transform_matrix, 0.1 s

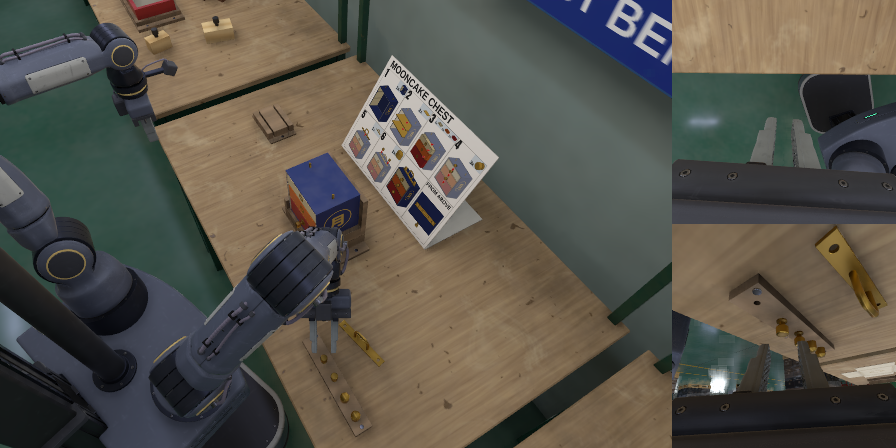R 287 -313 63, -51 -43 -74, 64 -77 0, 29. L 363 269 260, 0 0 -100, -42 -91 0, 16. Base. Camera 27 -556 1023, 44 36 -82, 64 -77 0
right matrix: 0.568 0.643 -0.514 0.287 0.476 -0.766 -0.432 -0.313 -0.671 0.001 -0.741 0.063; gripper: 0.029
left matrix: 0.909 -0.417 0.002 0.363 -0.417 -0.909 0.004 0.269 0.000 -0.005 -1.000 0.260; gripper: 0.016
base: 0.000 0.000 0.000

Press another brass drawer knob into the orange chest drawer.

right matrix: 0.569 0.643 -0.513 0.283 0.476 -0.766 -0.432 -0.316 -0.671 0.002 -0.741 0.049
